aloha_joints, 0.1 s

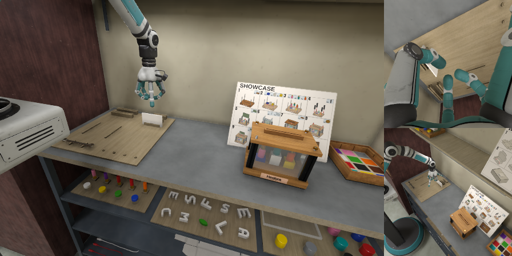R joints 12 33 100 0 47 -112, 599 -109 208, 0 0 -100, -18 98 0, 22, tips 0 -19 133, 113 -36 129, 11 16 132, -11 15 132, -109 -35 133. Torso joints 824. Base. Camera -140 -479 486, 87 19 -46, 24 -97 6
[0.201, 0.577, 1.738, -0.003, 0.827, -1.955, 0.14, 0.000, -0.019, 0.133, 0.113, -0.036, 0.129, 0.011, 0.016, 0.132, -0.011, 0.015, 0.132, -0.109, -0.035, 0.133, 0.824, 0.000, 0.000, 0.000]

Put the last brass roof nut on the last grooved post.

[0.202, 0.577, 1.739, -0.002, 0.827, -1.957, 0.14, 0.000, -0.019, 0.133, 0.112, -0.036, 0.129, 0.011, 0.015, 0.132, -0.011, 0.015, 0.132, -0.113, -0.036, 0.129, 0.824, -0.001, 0.043, 0.000]
